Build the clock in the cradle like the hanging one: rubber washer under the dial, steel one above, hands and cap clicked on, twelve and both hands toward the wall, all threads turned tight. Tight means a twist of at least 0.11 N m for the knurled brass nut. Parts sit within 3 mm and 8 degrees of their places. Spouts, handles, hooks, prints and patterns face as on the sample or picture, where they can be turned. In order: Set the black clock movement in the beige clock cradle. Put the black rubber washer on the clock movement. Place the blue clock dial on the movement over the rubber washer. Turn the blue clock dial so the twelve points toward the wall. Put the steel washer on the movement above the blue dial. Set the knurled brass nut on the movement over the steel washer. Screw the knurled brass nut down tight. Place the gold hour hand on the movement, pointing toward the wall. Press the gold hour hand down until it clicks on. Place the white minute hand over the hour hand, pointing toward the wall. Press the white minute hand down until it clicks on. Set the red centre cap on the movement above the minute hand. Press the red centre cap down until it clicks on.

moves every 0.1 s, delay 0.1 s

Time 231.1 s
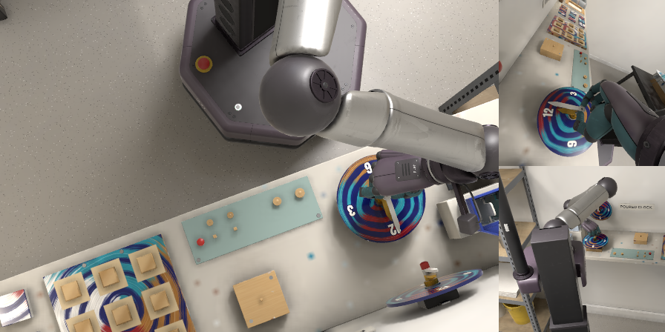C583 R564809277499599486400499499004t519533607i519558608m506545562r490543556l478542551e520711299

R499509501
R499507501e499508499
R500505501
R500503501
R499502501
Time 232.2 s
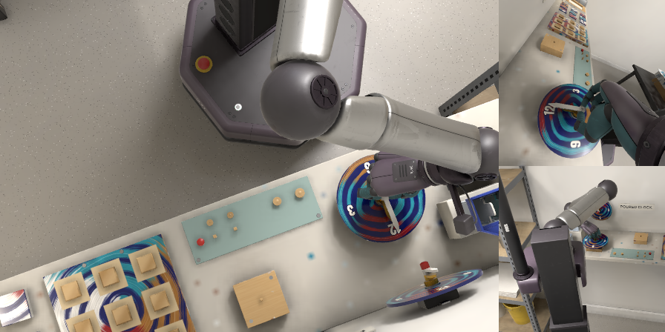C583 R564813277499599486400499499003t518533606i519558608m506545562r490543556l478542551e520714298

hold
Rt500502499i500498499
Rt501500500i500499500
Rt500498500i500502500
Rt500495500i500504499
Rt499494501i499507499m500499503r500499502l500499501
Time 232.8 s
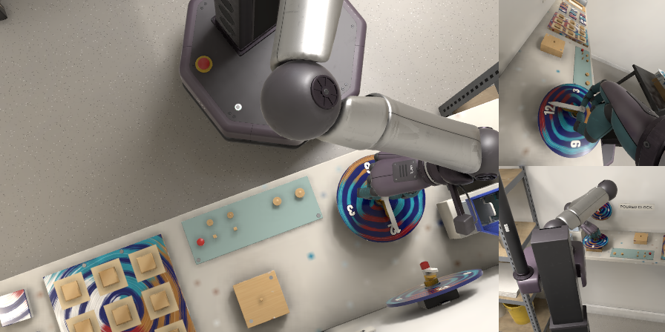C583 R564813277499599486400499499007t518531607i518560608m506545562r490543556l478542551e520714298

Rt499497500m500499506r500500504l501497503
Ri500503501r500499504l500499504
Rt500501499m500500506r501497504l501499503
R500498501502499500500m500500506r500497504l500501504
R500495500506497500500i500499500m500499505r500498503l501499504
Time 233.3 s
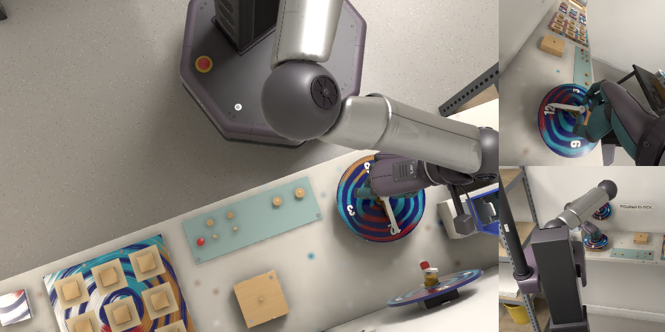C583 R564813277499599486400499498012t517528606i518566608m506544571r490540562l478540556e520714298

R500492500509495500500r500500502l501499504
R499491499509495500500m500500501r500500502
R500493500508495500500l500500501
R500495500506496500500r500501501
Rr500501501
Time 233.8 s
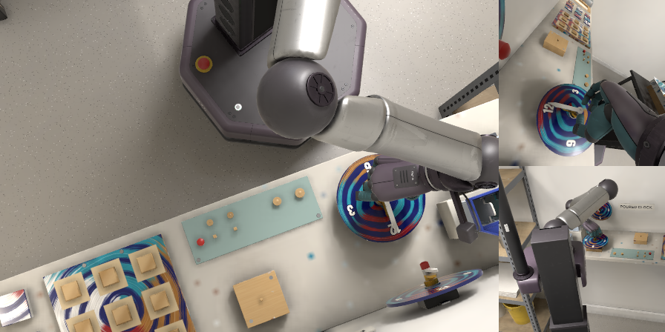C583 R564810277500600497400500492011t517528606i518565608m506544574r490540565l479539560e519713299

R500497501502499500500
hold
R500498501501500500500
hold
hold
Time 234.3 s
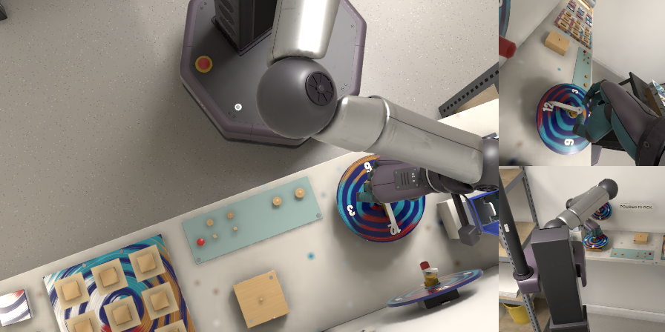C583 R565810277500600500400500491011t517528606i518565608m506544574r490540566l478539560e519712299

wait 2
Rt500505500i500495500
hold
Ri500495500
Ri501495500
Rt500502500
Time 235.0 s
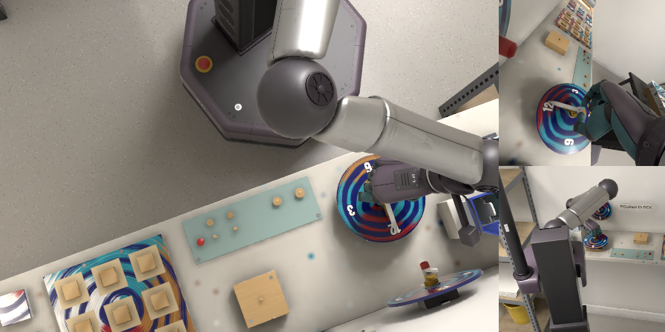C583 R565810277500600500400500491004t517533606i518560608m506544574r490540566l478539560e519712299

Rt500502500
Rt501503500
Rt501501500
Rt501505497i501494496m500500499r500500499l500500499
Rt500502500i499500500m499500500r500500501l501500500
